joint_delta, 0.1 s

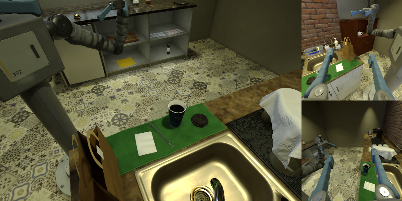R joints 75 36 -23 127 -113 77 -5, 427 -26 605, 37 92 -13, 93 -36 6, 124. L joints 21 48 47 121 -92 118 -66, 335 344 483, 39 -90 -18, -92 -35 -20, 116. Camera 889 -241 684, -38 62 -69, 86 51 -2

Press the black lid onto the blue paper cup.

R421478475455525452396500 L481511434487418460510500
